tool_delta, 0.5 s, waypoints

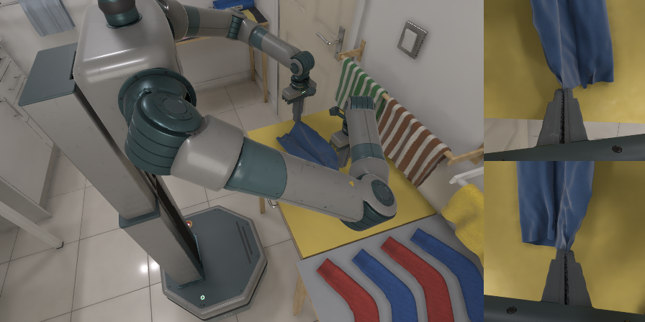R 296 800 618, 0 100 -1, 90 0 43, 2. L 162 791 867, 0 100 0, -89 0 -46, 2. Base. Camera 1641, -7 77 63, 100 9 0

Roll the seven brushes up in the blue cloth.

R503467487501500493498 L493536487500500497498 B500500500
